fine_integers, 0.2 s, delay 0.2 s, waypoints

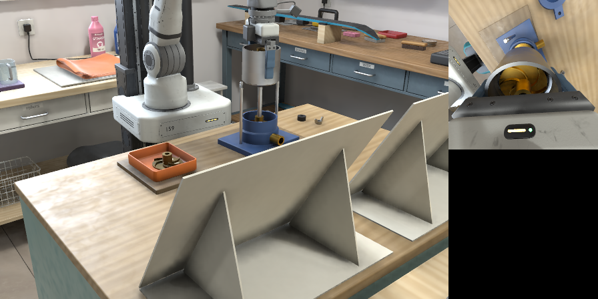R 509 69 220, 0 0 -100, 98 -22 0, 98. Camera 1540 -668 532, -79 48 -39, 52 85 0
50936,6917,22008,-24485,-19647,68,9829

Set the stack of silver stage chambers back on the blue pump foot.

50936,6918,21408,-24486,-19649,50,8600
